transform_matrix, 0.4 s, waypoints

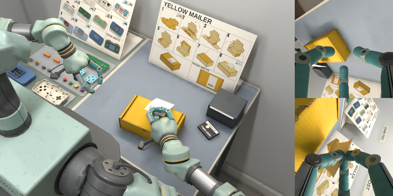R 434 -80 148, 63 73 -27, 26 13 96, 0, tips 0 -8 145, 5 4 144, -6 4 144. L 389 172 165, 7 -50 -86, -12 86 -50, 39, tips 0 28 146, 24 -14 147, -24 -14 147. Base. Camera -108 -425 1015, 52 36 -78, 57 -82 0
right matrix: -0.735 0.261 0.625 0.434 0.668 0.126 0.733 -0.080 0.112 0.957 -0.267 0.148; gripper: 0.000; thumb: 0.000 -0.008 0.145; index: 0.005 0.004 0.144; middle: -0.006 0.004 0.144
left matrix: -0.991 -0.115 0.069 0.389 -0.134 0.857 -0.497 0.172 -0.002 -0.502 -0.865 0.165; gripper: 0.039; thumb: 0.000 0.028 0.146; index: 0.024 -0.014 0.147; middle: -0.024 -0.014 0.147
base: 0.000 0.000 0.000

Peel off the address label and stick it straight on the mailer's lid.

right matrix: -0.737 0.264 0.622 0.431 0.666 0.127 0.735 -0.076 0.115 0.956 -0.270 0.134; thumb: 0.000 0.003 0.139; index: -0.007 -0.003 0.135; middle: 0.007 -0.004 0.135
left matrix: -0.992 -0.110 0.065 0.389 -0.128 0.862 -0.490 0.171 -0.003 -0.494 -0.869 0.165
